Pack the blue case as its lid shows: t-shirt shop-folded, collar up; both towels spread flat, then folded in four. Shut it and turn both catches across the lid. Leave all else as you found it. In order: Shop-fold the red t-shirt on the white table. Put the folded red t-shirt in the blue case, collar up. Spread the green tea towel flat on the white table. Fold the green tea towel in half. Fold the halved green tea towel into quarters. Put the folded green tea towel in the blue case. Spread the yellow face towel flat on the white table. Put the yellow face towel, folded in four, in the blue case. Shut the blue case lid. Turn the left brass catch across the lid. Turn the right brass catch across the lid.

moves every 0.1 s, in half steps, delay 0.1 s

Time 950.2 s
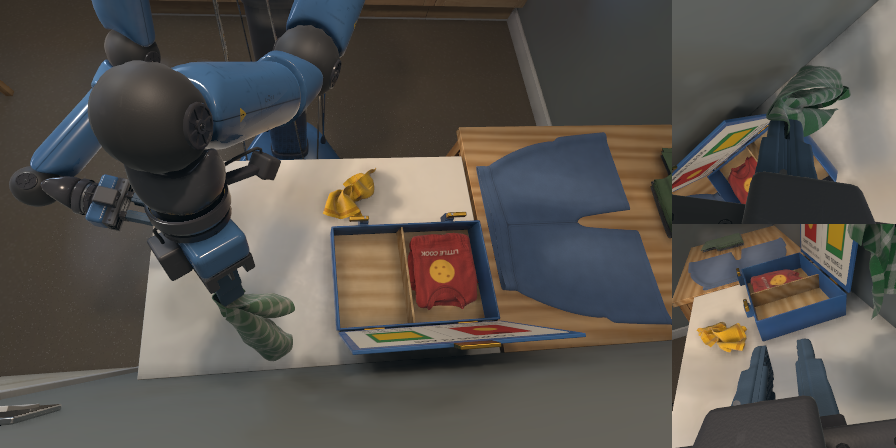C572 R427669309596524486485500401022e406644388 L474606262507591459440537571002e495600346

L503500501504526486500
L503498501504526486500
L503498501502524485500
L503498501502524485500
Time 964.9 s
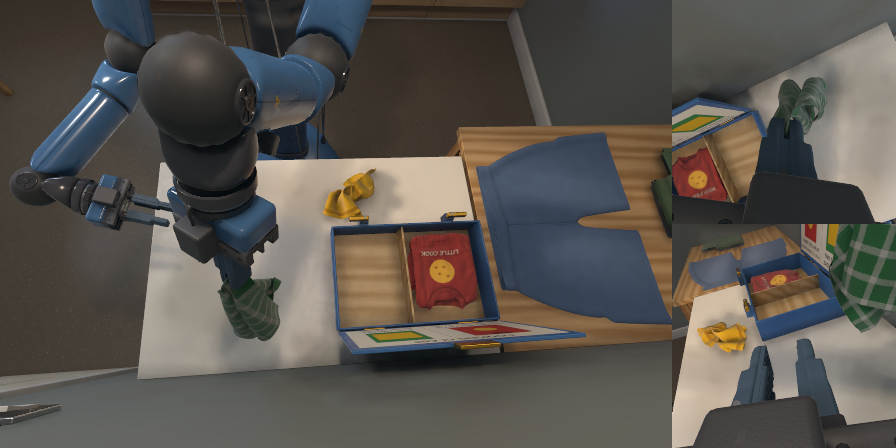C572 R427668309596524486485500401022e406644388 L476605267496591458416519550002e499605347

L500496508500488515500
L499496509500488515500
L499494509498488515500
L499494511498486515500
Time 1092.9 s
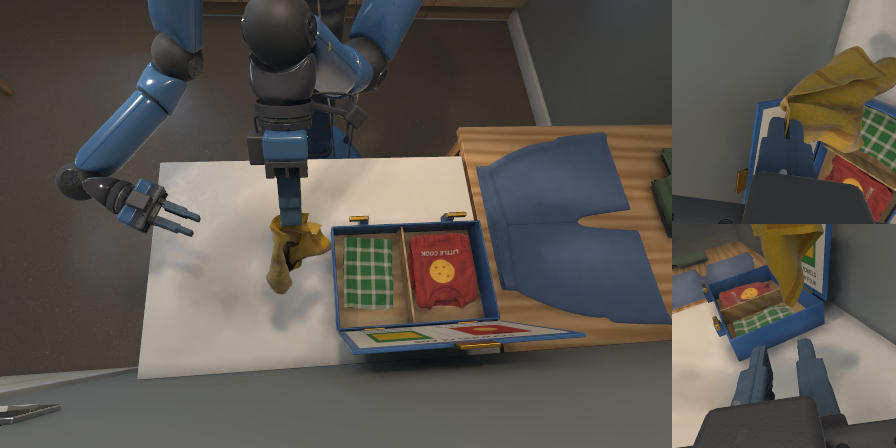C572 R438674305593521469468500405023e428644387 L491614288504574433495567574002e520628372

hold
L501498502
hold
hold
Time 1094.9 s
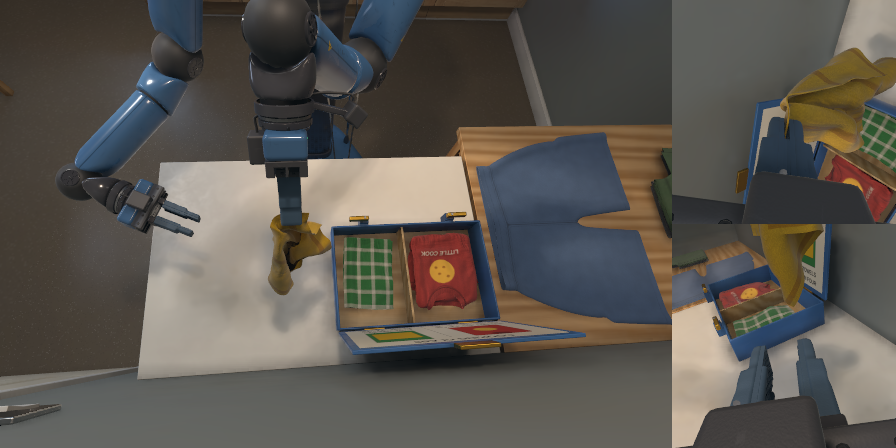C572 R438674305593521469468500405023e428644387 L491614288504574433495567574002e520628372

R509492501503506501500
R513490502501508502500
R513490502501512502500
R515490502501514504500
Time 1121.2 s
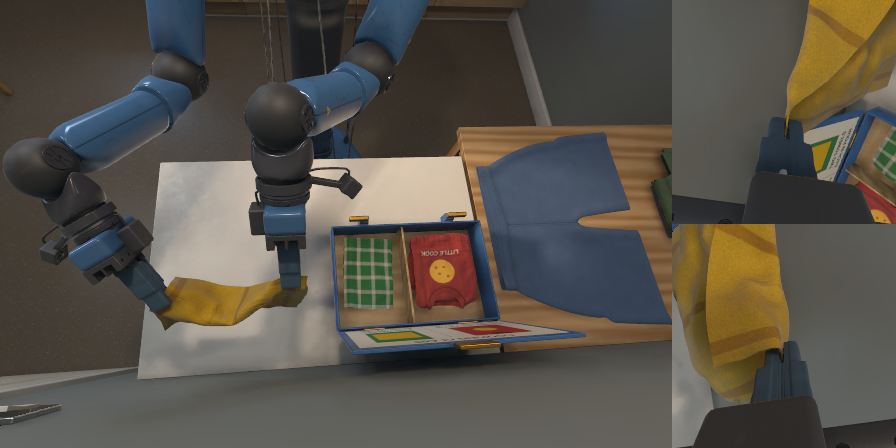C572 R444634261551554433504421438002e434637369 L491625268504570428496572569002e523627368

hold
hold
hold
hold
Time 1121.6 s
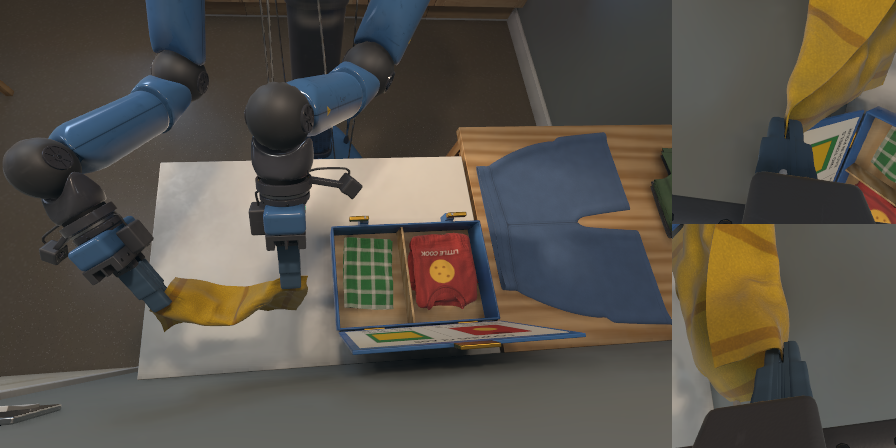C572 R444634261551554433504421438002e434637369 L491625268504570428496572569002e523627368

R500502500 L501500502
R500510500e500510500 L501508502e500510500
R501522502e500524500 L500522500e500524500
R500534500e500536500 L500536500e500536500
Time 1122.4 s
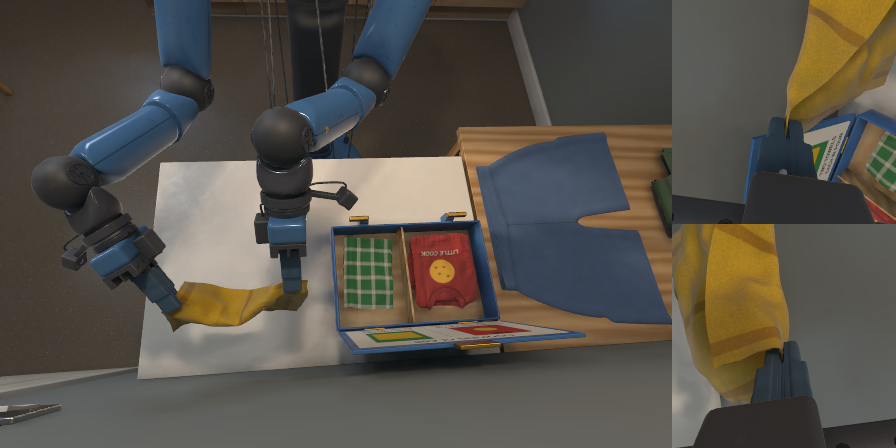C572 R444646261551554433504421438002e434647370 L491637268504570428496572570002e524636368

R501540502e500542500 L501540502e500542500
R500540500e500542500 L501540502e500542500
R500542500e500542500 L500540500e500542500
R500540500e500542500 L500538500e500540500
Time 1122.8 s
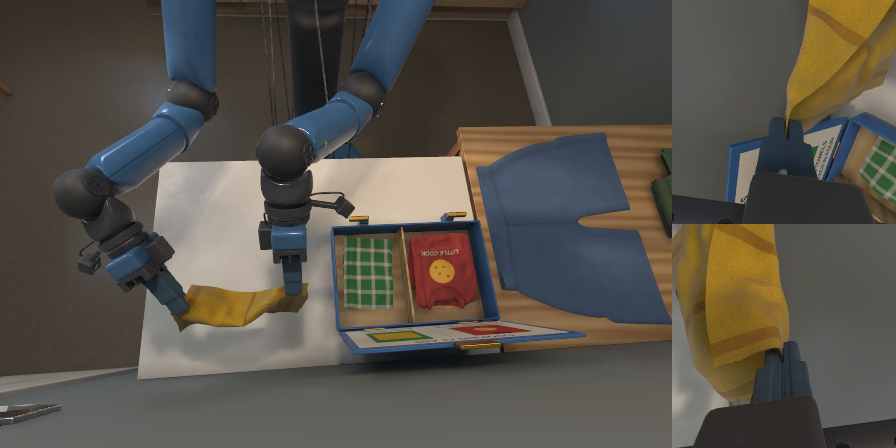C572 R444655261551554433504421439002e434656370 L491646268504570428496572569002e524646368

R501540502e500542500 L500538500e500540500
R501538502e500542500 L500540500e500542500
R500540500e500542500 L501540502e500542500
R500536500e499540498 L501536502e499540498
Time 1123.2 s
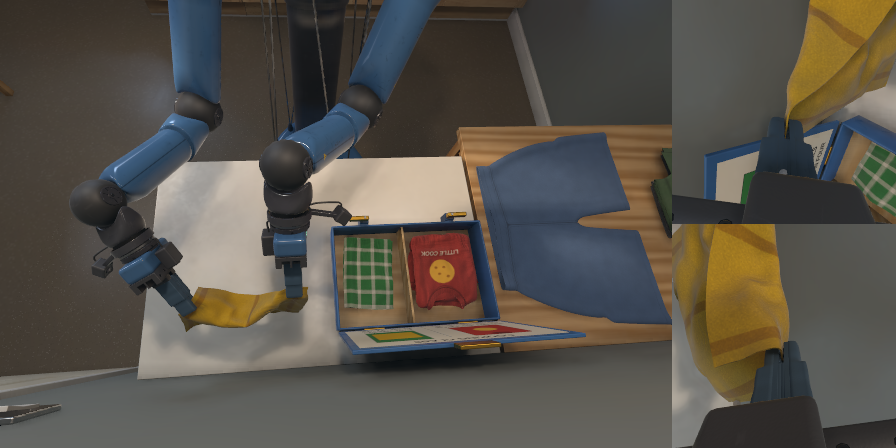C572 R444664261551554433504421438002e434666370 L491655268504570428496572569002e524655368

R500524500e499536496 L500524500e499534496
R500510500 L500510500
hold
hold
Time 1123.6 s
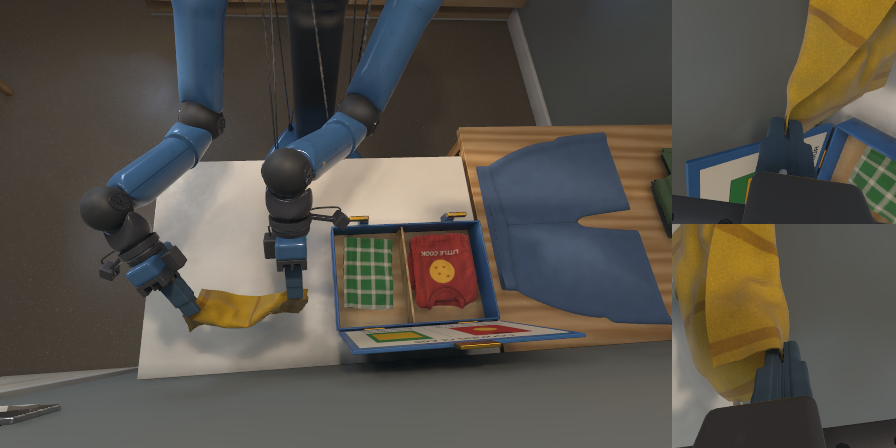C572 R444669261551554433504421438002e434673369 L491660268504570428496572569002e523662368

hold
hold
hold
hold
hold
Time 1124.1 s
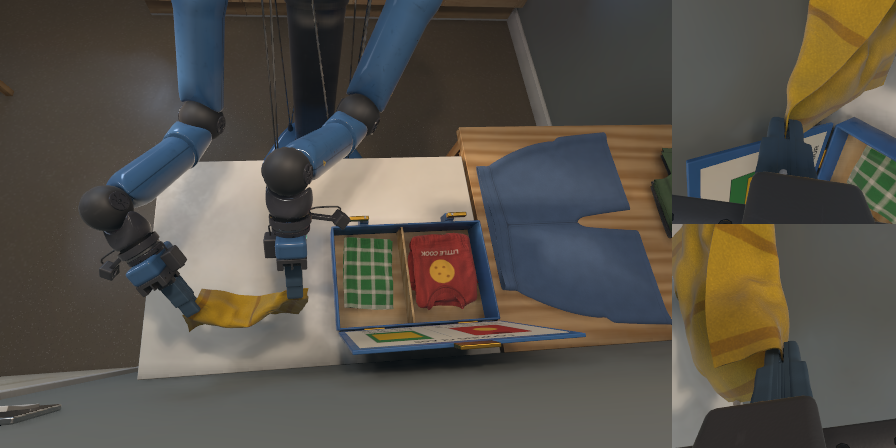C572 R444669261551554433504421438002e434672369 L491660268504570428496572569002e523662368

hold
R499506498 L501504497
R498514494 L502508493
R497518490 L501510489
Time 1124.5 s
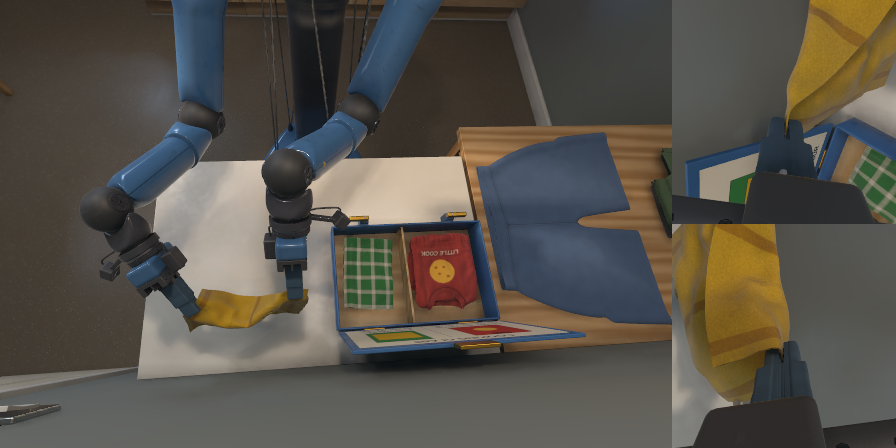C572 R444670261551554433504421439002e434672369 L491660268504570428496572569002e523662368

R497522490 L501510489
R495522491 L501512491
R495524491 L501514491
R496526493 L500514492
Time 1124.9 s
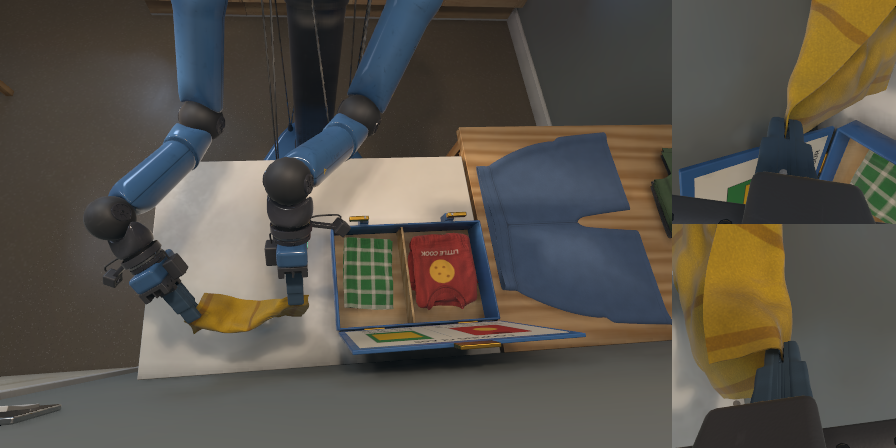C572 R443674259551554433504421439002e434672369 L492663265504570428496572570002e524661367

R496528493 L500516492
R496530493 L502518493
R496530495 L503520495500502500500
R497532497 L501520496
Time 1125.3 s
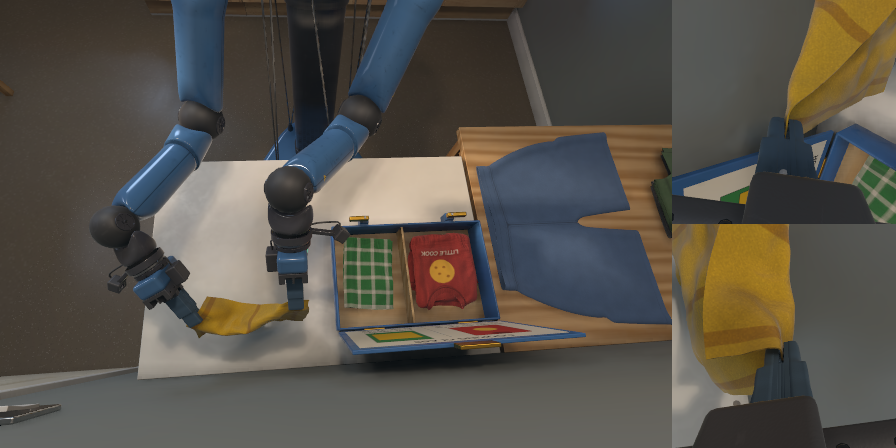C572 R442681257551554433504421439002e434672369 L492667263504570428496572569002e524662367

R497534499 L501522497
R496534501 L501526502
R497534503 L499528504502500499500
R497534509 L499528511504500499500
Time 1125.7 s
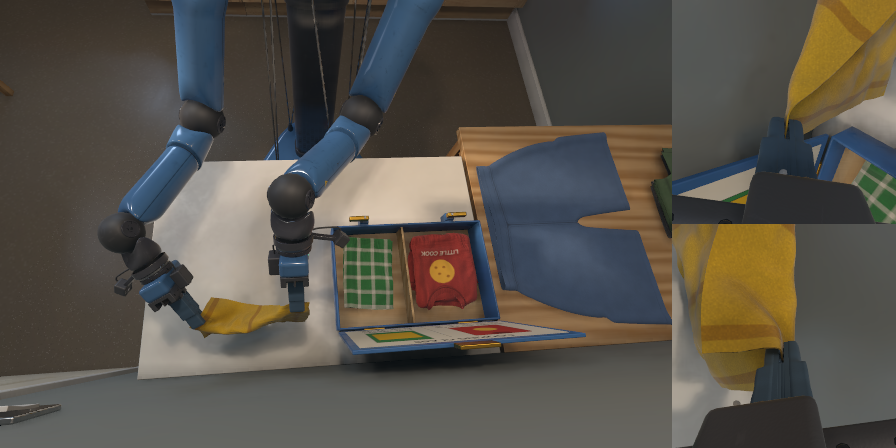C572 R441688257551554433504421439002e434673370 L492672263504570429496572570002e525663368

R497536518 L498530515504500501500
R496534522 L498532521504500501500
R498534526 L500532525506500500500
R498532526 L500532527506500500500
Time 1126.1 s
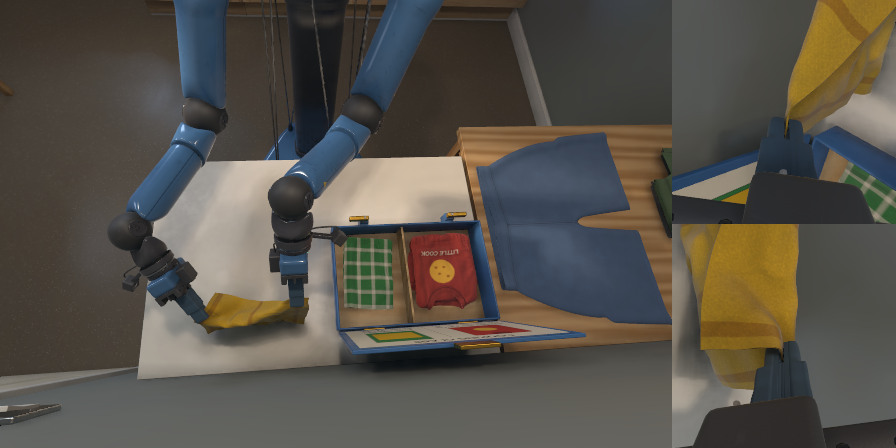C572 R441696260551554433504421439002e435675374 L491679267504572431496569572002e526665371

R498532526 L498534528506500500500
R498530526 L498536528506500500500
R498530528503500501500 L499534530508500500500
R499528530 L497532532508502500500
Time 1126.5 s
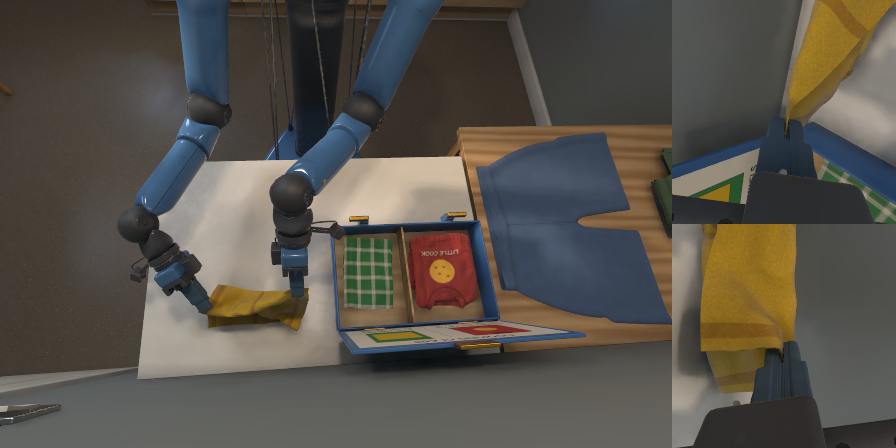C572 R440703266551555433504421438002e436678380 L491687273504576435496565576002e528669375

R497528532502500499500 L498532534508502500500
R497526530502500499500 L499534536508500500500
R497524530 L499532536509500501500
R499526530503500501500 L499532536509500501500
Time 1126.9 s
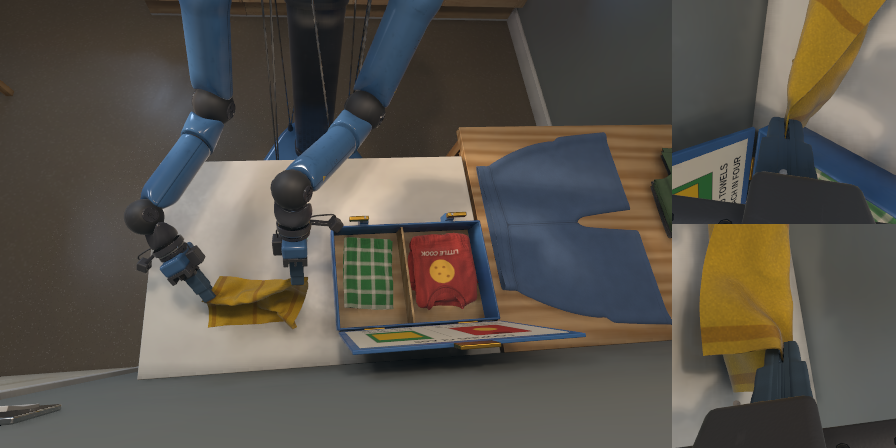C572 R440709273551556434504422437002e437680386 L491694280504579439496561579002e529672379

R499526530 L499534536508500500500
R499524530502500499500 L499536536508500500500
R500522525502500499500 L498534534509500501500
R499524523 L499536536511500501500
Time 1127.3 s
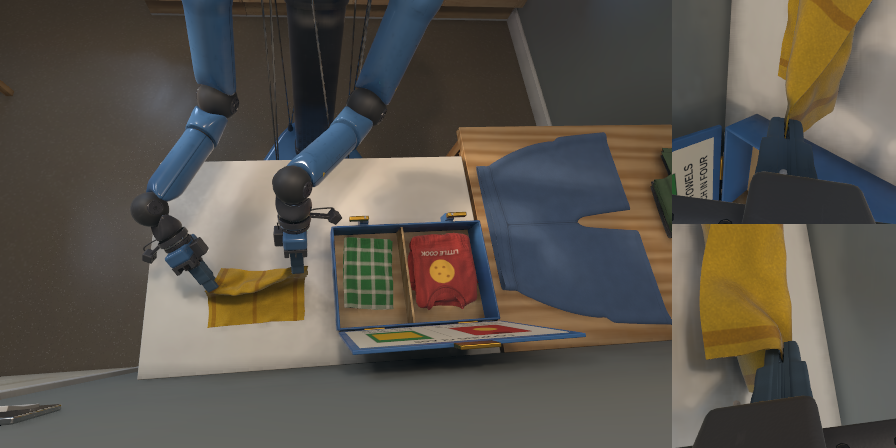C572 R439715279551557435503423436002e438682391 L490702288503583444496556583002e531674384

R499524523 L497538537513500500500
R498522521503500501500 L498538534513500500500
R498520520 L498536534511500501500
R498518520 L498536534511500501500
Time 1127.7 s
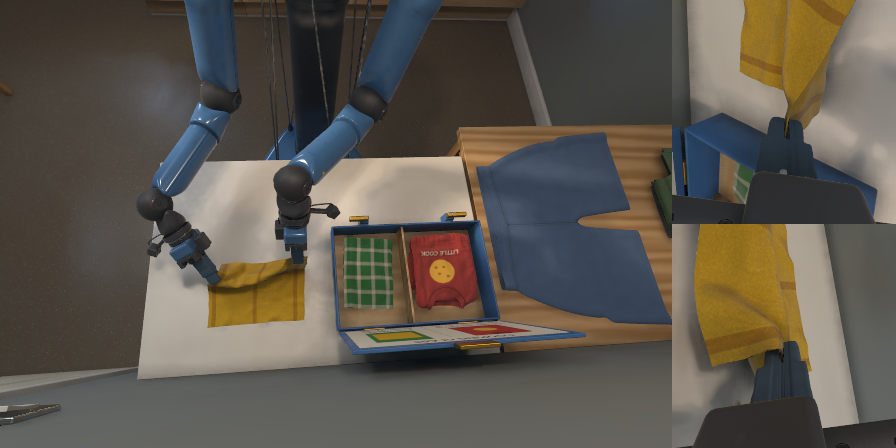C572 R439720284550558436504424435002e440683395 L490710296503588452495548587002e532676388

R500518521 L497536532511500501500
R500514519 L499534532511500501500
R499512517502500499500 L499532532509500501500
R500510519 L499530530509500501500
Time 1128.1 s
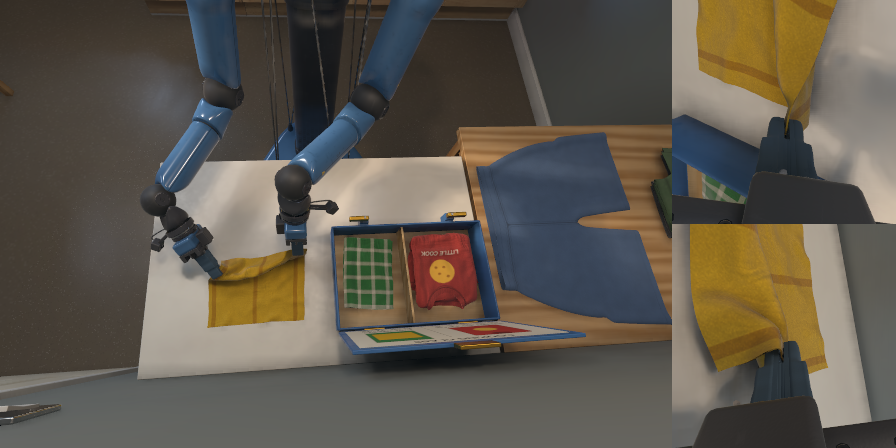C572 R439724288550558436504424435002e441684399 L490718303502591459495541591002e534678391

R500508519 L498528528510500499500
R499506517 L498526528510500499500
R498506515 L498526528509500501500
R500506515503500501500 L500526525509500501500
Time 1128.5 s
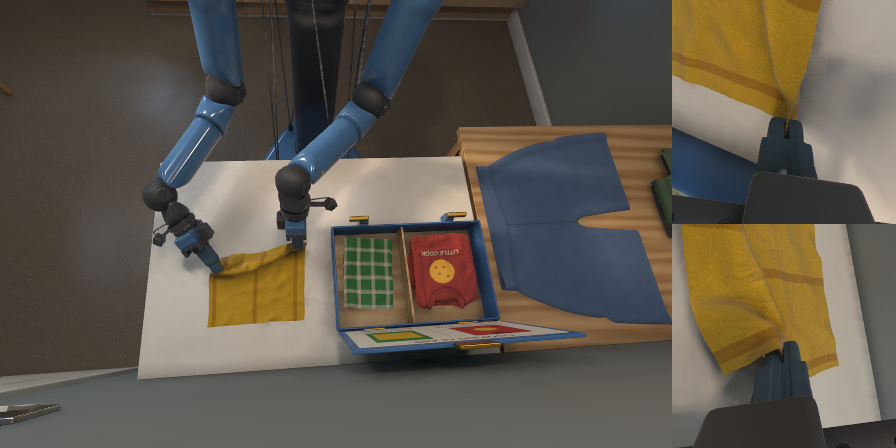C572 R439726292550558436503425434002e442685402 L489724309502594465495535593002e535679393

R500504515 L499522523508500500500
R500504513 L498518521506500500500
R499504511 L500518519506500500500
R499502511 L498516515504500501500
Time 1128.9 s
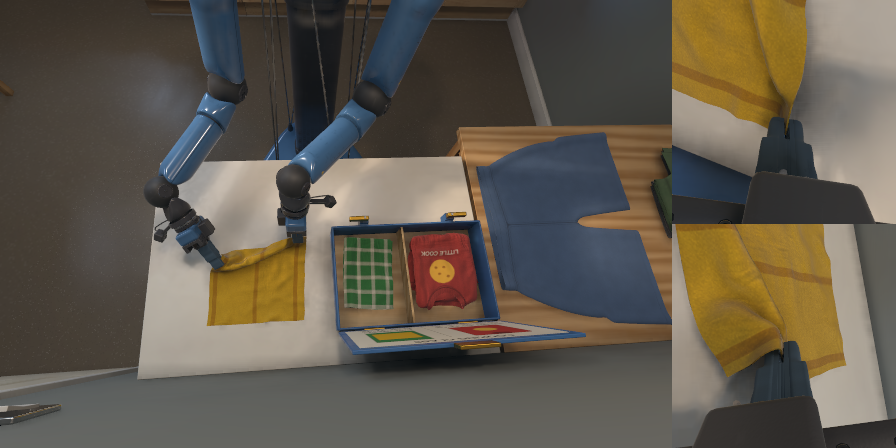C572 R438727295550559437504425433002e442685404 L489729314502595470495530595002e536680395

R499500509 L500512513504500501500
R499500504 L500508508
hold
hold
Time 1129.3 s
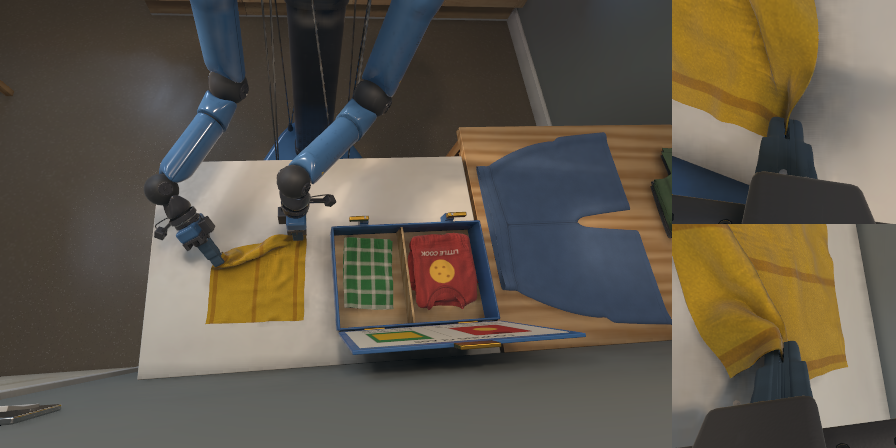C572 R438727296550559437504425433002e443685405 L489731316502596472495528596002e536680396

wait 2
R498500501 L500498500500500500518
R496502499
R493502498
R489504499 L501500502
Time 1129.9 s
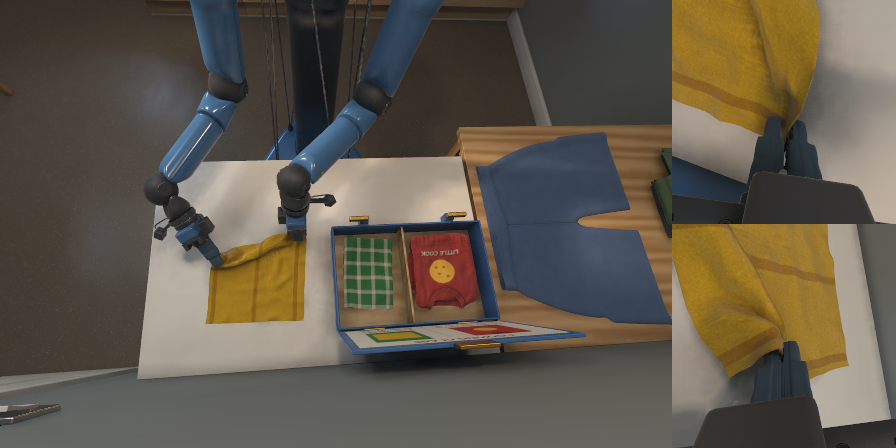C572 R438727296550559437504425433002e443685405 L489731316502596472495528596014e536680396

R487506498 L501504510502500499500
R487508498 L502506520504500501500
R485508498 L501502525504500501500
R485506498 L500500525504500501500
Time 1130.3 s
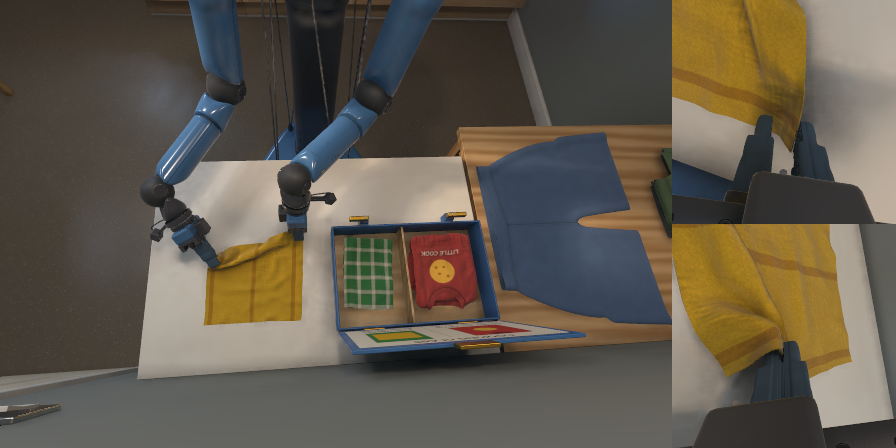C572 R435729296550559437504425433002e442685404 L489732319502597474495526596020e537681397

R489504497 L498500526504500501500
R491504499 L499500523504500501500
L500500513
L499500504
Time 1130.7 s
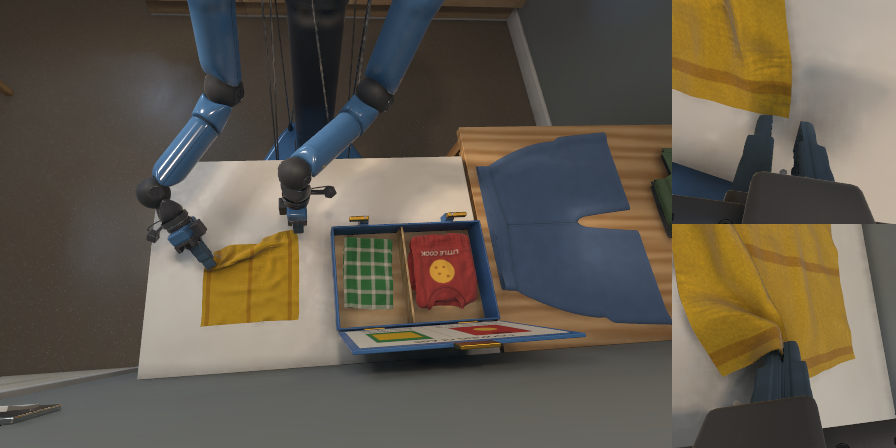C572 R432730295550559437504425434002e441685402 L489732324501597477495523597020e538682399

hold
hold
R500500500502500499514
hold
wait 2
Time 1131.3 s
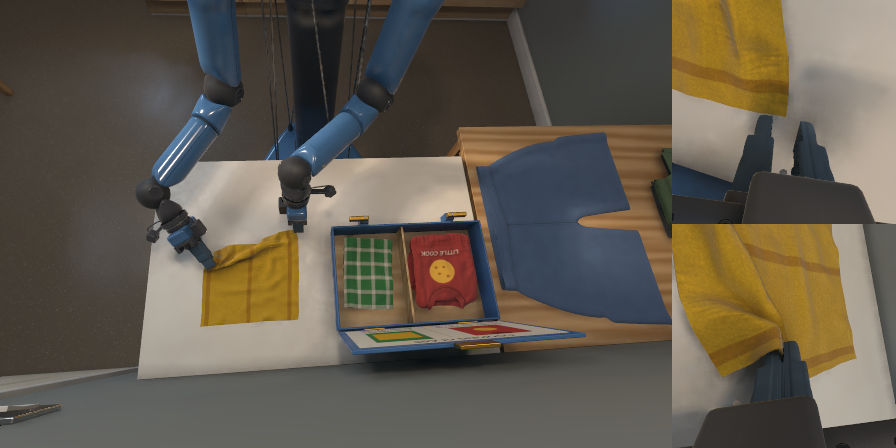C572 R432730295550559437503426433002e440685402 L489732325501597477495523597020e538682400

hold
hold
hold
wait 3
R500500508 L501498502
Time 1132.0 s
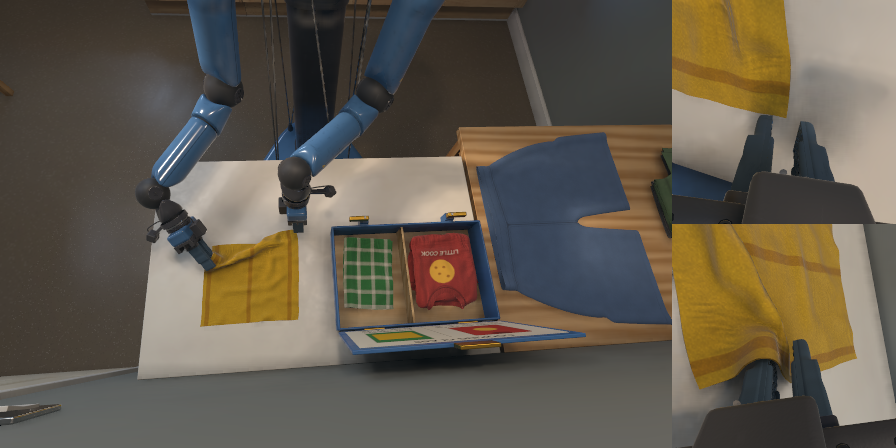C572 R432730295550559437504426433016e440685402 L489732324501597477495523597020e538682400

R501500516 L501496504
R500500521 L500494506502500499500
R501498523 L500492506
R500500527 L500490506
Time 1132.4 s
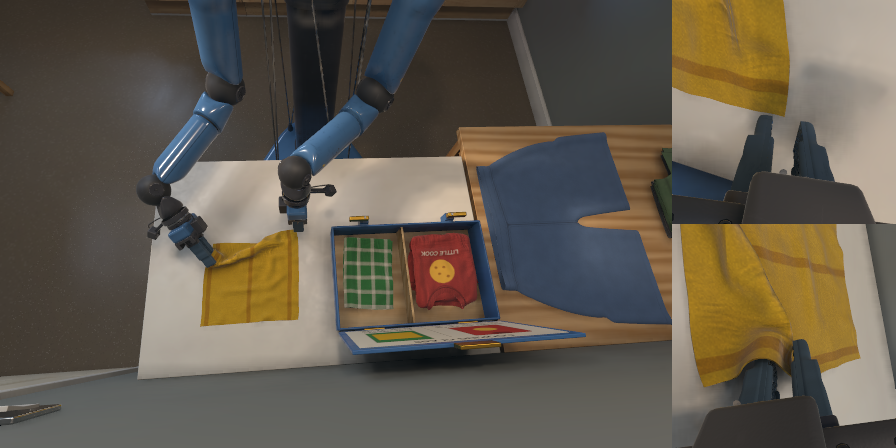C572 R432730298550559437504426433016e442685404 L489732325501597478495522597020e538682400

R501502529 L500488506
R499500530 L499488504502500499500
R497500532 L499486504
R498498534 L498482501
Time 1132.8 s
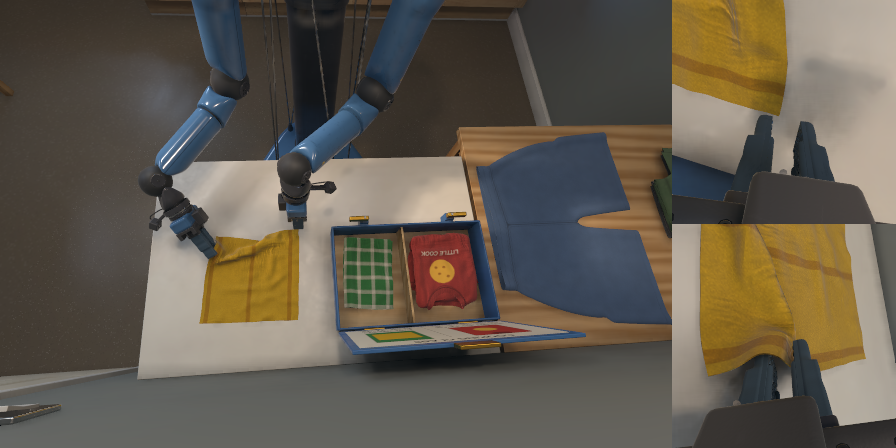C572 R432730304550559437504426433016e444686409 L489729326502598479495521598020e538682400

R497498539501500502500 L497478499
R495498539503502501500 L497474499
R495500537503502501500 L497472497
R494500533503502503500 L494474495
